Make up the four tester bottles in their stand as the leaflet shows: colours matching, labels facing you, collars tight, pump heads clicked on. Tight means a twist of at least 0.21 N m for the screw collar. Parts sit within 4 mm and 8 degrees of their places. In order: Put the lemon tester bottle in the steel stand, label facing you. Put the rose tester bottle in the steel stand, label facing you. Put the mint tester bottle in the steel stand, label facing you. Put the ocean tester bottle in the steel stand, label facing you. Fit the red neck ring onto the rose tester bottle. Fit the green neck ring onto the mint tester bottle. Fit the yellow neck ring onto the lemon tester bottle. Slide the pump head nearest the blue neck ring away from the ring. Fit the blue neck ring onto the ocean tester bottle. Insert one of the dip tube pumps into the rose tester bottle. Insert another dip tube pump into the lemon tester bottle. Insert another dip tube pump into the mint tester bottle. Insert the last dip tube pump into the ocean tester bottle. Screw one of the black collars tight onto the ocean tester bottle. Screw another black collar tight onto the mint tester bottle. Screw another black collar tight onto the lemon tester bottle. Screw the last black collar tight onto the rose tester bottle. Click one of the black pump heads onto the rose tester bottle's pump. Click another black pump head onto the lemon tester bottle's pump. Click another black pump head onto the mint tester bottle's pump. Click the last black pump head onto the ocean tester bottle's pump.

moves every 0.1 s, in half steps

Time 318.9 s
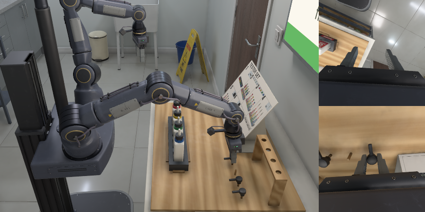C533 R574718488512599499500501600024e496626479 L471657612500600500468500595067e395583604

R498484500
R496468501
R489444504500500500500
R478428513500500502500
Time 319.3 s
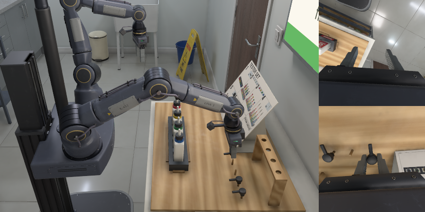C533 R573710489513599499500501600024e494622479 L471657612500600500468500595067e395583604

R459422527499500504500
R440424544499500506500
R427432553501500506500
R420442556501500506500
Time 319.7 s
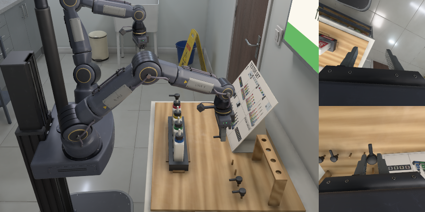C533 R560695498509600499500501600024e485609481 L471657612500600500468500595067e395583604

R415450559499500506500
R415456561499500506500
R414458564501500506500
R413458562501500506500
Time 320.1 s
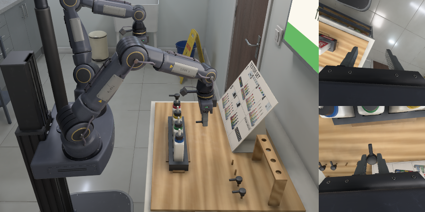C533 R542686511506600499500501600024e473597484 L471657612500600500468500595067e395583604

R411458562501500506500
R411458562501500506500
R413460562501502506500
R417462559501502506500
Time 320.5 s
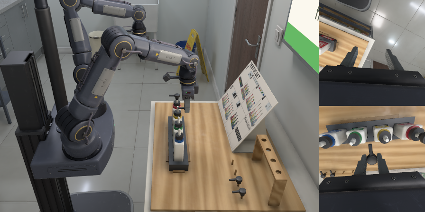C533 R524677525502600500501500600024e462589486 L471657612500600500468500595067e395583604

R438474544
R462486525501500504500
R484496510
hold
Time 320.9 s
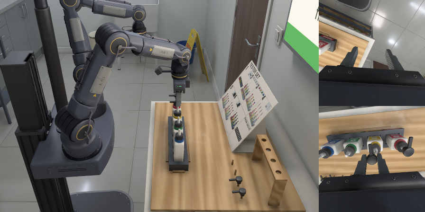C533 R517675530500600500501500600024e458587487 L471657612500600500468500595067e395583604

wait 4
R499500496
hold
hold
hold
R499500504
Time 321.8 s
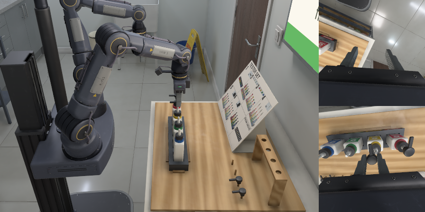C533 R517675530500600500501500600024e458587487 L471657612500600500468500595067e395583604

R498502509502500498500
R497504513502502498500
R496504511502502498500
R497506507
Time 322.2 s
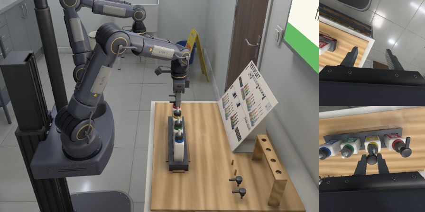C533 R517676532501600501502499600024e458587488 L471657612500600500468500595067e395583604

R498508502502500500500
R498510498
R498510498
R498506498
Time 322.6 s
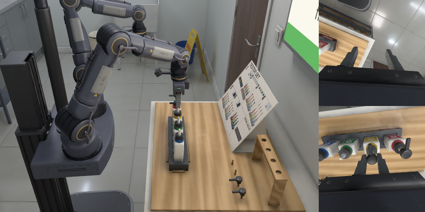C533 R517678533501600502502498600024e459587489 L471657612500600500468500595067e395583604

hold
R499502496
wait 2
R498508498
R498516498
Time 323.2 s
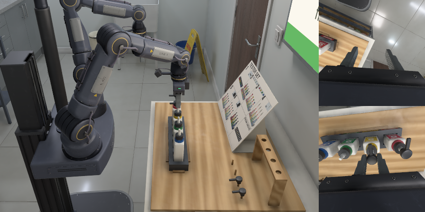C533 R517679533501600502502498600024e459588489 L471657612500600500468500595067e395583604

R497520497
R497520497
R499520496
R499514496
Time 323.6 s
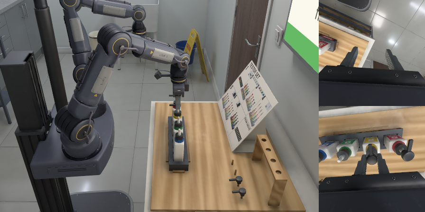C533 R517681533501600502502498600024e459588489 L471657612500600500468500595067e395583604

R497504497
R497500497
hold
hold
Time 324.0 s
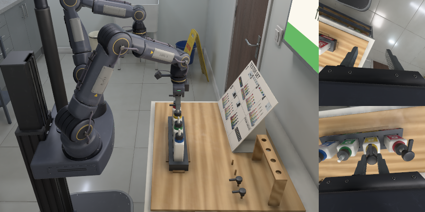C533 R517681533501600502502498600024e459588489 L471657612500600500468500595067e395583604

hold
R500498498500500500512
hold
hold
R498500498
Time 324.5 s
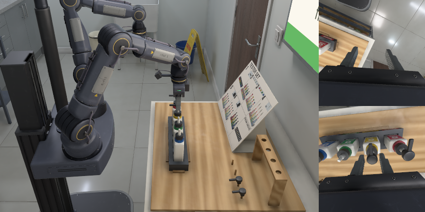C533 R517681532501600502502498600036e459588489 L471657612500600500468500595067e395583604

hold
hold
hold
R499474496
R502452491
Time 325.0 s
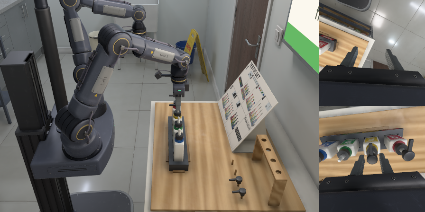C533 R517679532501600502502498600036e459588489 L471657612500600500468500595067e395583604

R521450467500500498500
R542468440499500496503
R555496423499500496500
R557520416
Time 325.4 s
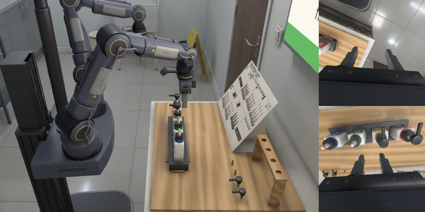C533 R525673522503600501502499600036e460587484 L471657612500600500468500595067e395583604

R556536418499500496500
R556542420
R554546421499498496500
R554548421499500496500e538528486
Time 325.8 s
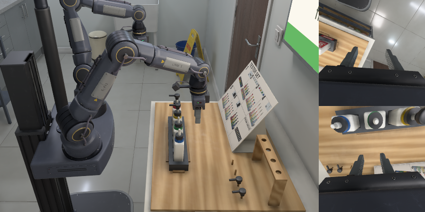C533 R537681505505600501501499600039e467591479 L471657612500600500468500595067e395583604

R555546423499500496500e538530486
R557546422499500496500e543534480
R555546423501500496500e544536476
R554548421499500496500
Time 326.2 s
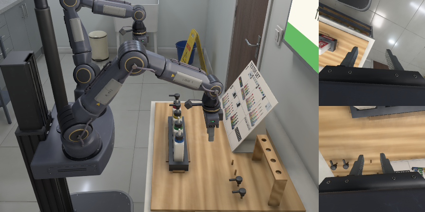C533 R550692489507600501501499600039e476598475 L471657612500600500468500595067e395583604

R555548423499500494500
R555546425
R555546423499498496500
R555548423499498496500
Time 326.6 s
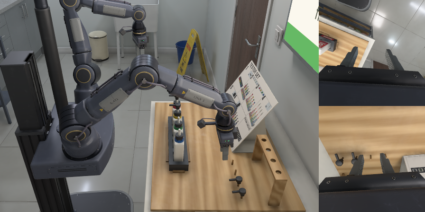C533 R562702473509600500501500600039e486609469 L471657612500600500468500595067e395583604

R551546425499500494500
R547540433
R533526452
R519516473502500498500
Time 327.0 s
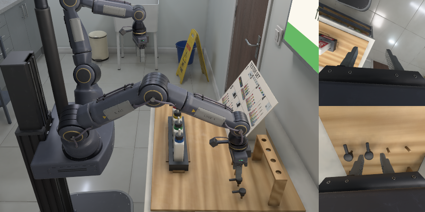C533 R572711459511599500501500600039e493621464 L471657612500600500468500595067e395583604

R506504490
R499500496500500498500
hold
hold
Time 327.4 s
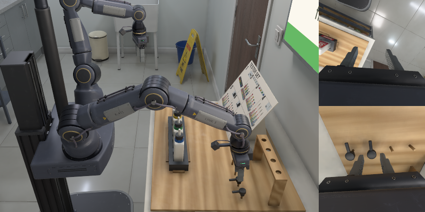C533 R573711458512599500500500600039e493622463 L471657612500600500468500595067e395583604

hold
hold
R498498502
hold
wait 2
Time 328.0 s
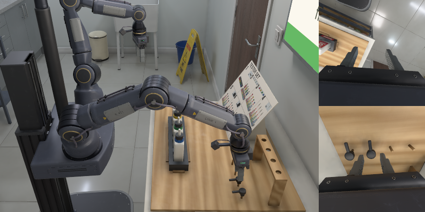C533 R573711458513599500500500600039e493622463 L471657612500600500468500595067e395583604

R498506498500498500500
R500516498498498498500
R502530498
R502534500500500500472
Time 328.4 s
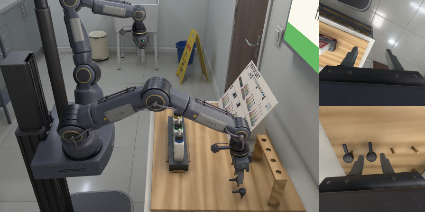C533 R573716458513599499500501600039e494624463 L471657612500600500468500595067e395583604

R502524500
R500510500
hold
hold
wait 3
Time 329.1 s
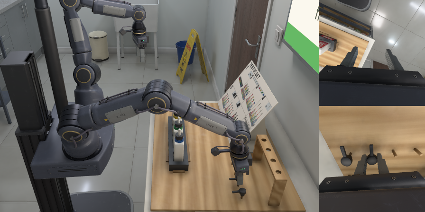C533 R574718458513599499500501600024e495626463 L471657612500600500468500595067e395583604

R498484500
R498468500
R495446503
R488430509500500502500
